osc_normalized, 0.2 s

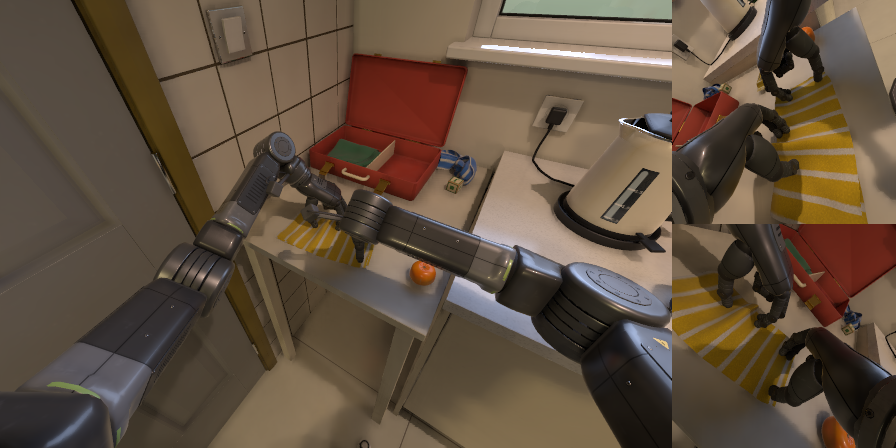R 558 67 857, 4 0 -100, 100 -1 4, 51, tips 15 13 124, 23 79 125, 6 79 125, -10 40 66, -22 39 59. L 618 170 856, 0 -2 -100, -15 99 -2, 44, tips 15 -16 124, 23 -75 125, 6 -75 125, -10 -41 64, -21 -39 58. Base. Head 13 38. Camera 121 21 1336, 71 18 -68, 23 -97 -2

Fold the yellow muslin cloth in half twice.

[0.005, -0.004, 0.000, 0.000, 0.000, 0.000, -0.14, 0.000, 0.000, 0.000, 0.000, 0.000, 0.000, 0.000, 0.000, 0.000, 0.000, 0.000, 0.000, 0.000, 0.000, 0.000, 0.002, -0.002, -0.006, 0.000, 0.000, 0.000, 0.09, 0.000, 0.000, 0.000, 0.000, 0.000, 0.000, 0.000, -0.002, 0.008, 0.000, 0.000, 0.008, -0.002, 0.000, 0.007, 0.000, 0.000, 0.000, 0.000, 0.000]
